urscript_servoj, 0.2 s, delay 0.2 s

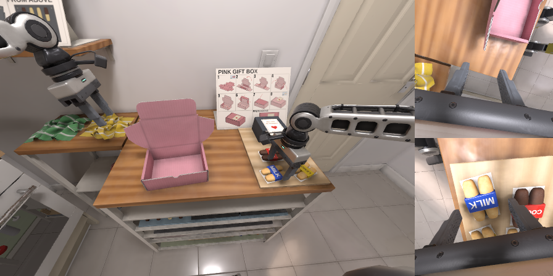R joints 98 71 -114 115 85 -74 -48, 375 -317 57, 0 -1 -100, 100 6 -1, 82. L joints 109 42 -104 74 115 -87 -60, 529 233 230, -1 -21 -98, -100 1 0, 50. Torso joints 445. Base. Head -10 42. Camera 122 -15 465, 73 -13 -67, -17 -98 0
servoj([1.7078, 1.2305, -1.9894, 2.0139, 1.4840, -1.2992, -0.8413]) # right
rq_move(66) # right
servoj([1.9102, 0.7303, -1.8131, 1.2867, 1.9990, -1.5266, -1.0413]) # left
rq_move(139) # left
set_torso([0.445])
set_base([0.000, 0.000, 0.0000])
set_head([-0.1737, 0.7336])

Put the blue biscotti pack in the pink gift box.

servoj([1.6714, 1.2042, -2.0586, 1.9877, 1.4326, -1.2027, -0.8246]) # right
servoj([1.9098, 0.7310, -1.8133, 1.2880, 1.9987, -1.5258, -1.0411]) # left
